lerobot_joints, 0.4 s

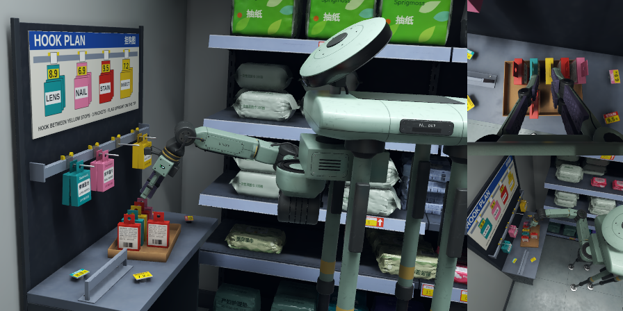R joints 96 94 -76 107 -91 73 17, 699 -328 182, 51 -3 -86, -7 -100 -1, 22. Torso joints 594. Base. Camera 394 1345 720, 1 -97 -23, -100 -2 5
{"j1.pos": 95.8, "j2.pos": 93.7, "j3.pos": -76.1, "j4.pos": 106.7, "j5.pos": -90.5, "j6.pos": 72.7, "j7.pos": 16.8, "grip.pos": 18, "t1.pos": 593.7, "forward.pos": 0.0, "left.pos": 0.0, "turn_left.pos": 0.0}

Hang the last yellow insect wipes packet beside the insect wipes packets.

{"j1.pos": 97.1, "j2.pos": 91.6, "j3.pos": -77.4, "j4.pos": 106.8, "j5.pos": -92.6, "j6.pos": 70.2, "j7.pos": 14.6, "grip.pos": 18, "t1.pos": 593.8, "forward.pos": 0.0, "left.pos": -0.1, "turn_left.pos": 0.0}
